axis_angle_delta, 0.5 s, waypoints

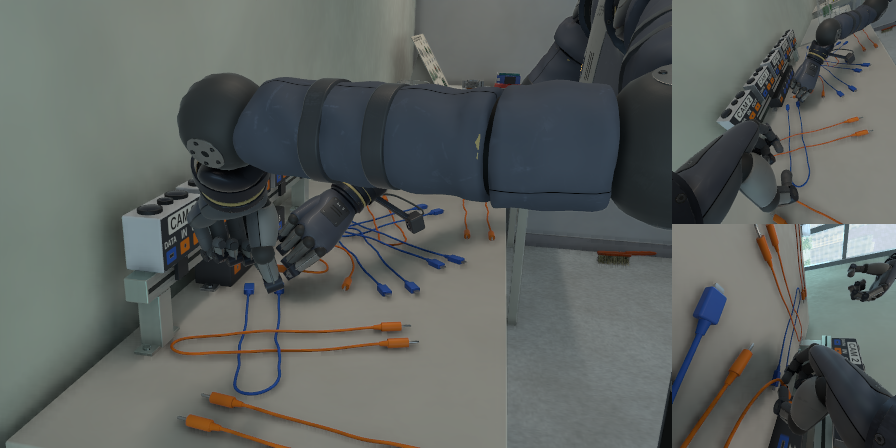R 523 86 24, 67 -1 -74, 1 100 0, 0, tips 18 36 106, 19 55 108, 7 44 65, -10 42 58, -22 41 53. L 455 363 132, -16 -15 -98, -57 82 -3, 16, tips 17 -25 106, 17 -69 108, 7 -44 74, -10 -40 66, -21 -39 59. Base. Camera 236 956 397, 23 -92 -31, -97 -24 1

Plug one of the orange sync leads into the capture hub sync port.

right position: 0.8 0.0 -0.6; rotation: -0.01 -0.84 -0.55 0.4; thumb: 0.0 0.5 -0.2; index: 0.0 -0.5 -0.2; middle: 0.0 0.1 -0.2; ring: 0.0 0.1 -0.2; little: 0.0 0.1 -0.1
left position: 0.0 8.2 0.4; rotation: 0.81 -0.58 0.03 2.5; gripper: 1.6; thumb: 0.0 0.0 0.0; index: 0.0 0.0 0.0; middle: 0.0 0.0 0.0; ring: 0.0 0.0 0.0; little: 0.0 0.0 0.0
base: 0.0 0.0 0.0
